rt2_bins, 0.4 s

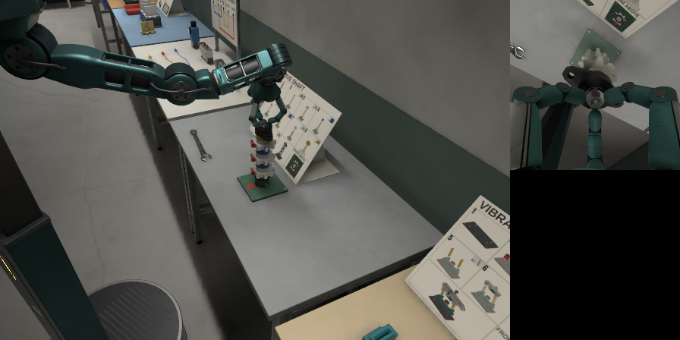R 539 -340 261, 0 -1 -100, -47 -88 1, 27, tips 0 -22 136, 19 11 137, -19 11 137. Base. Camera -288 -869 839, 65 44 -62, 57 -82 1

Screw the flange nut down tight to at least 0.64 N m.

0 128 128 128 128 128 128 226 128 132 128 125 125 128 131 126 128 128 128 128
